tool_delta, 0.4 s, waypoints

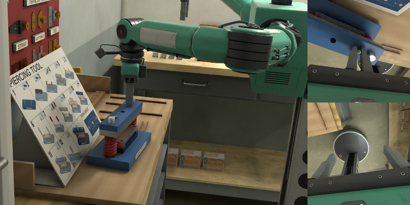R 139 225 1873, 0 100 0, 16 1 99, 110. L -46 411 1265, 0 100 0, 3 0 100, 8. Base. Camera 566, 2 31 95, 100 -6 0

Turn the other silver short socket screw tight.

R500500500499500500500 L500499500500500559514 B500500500
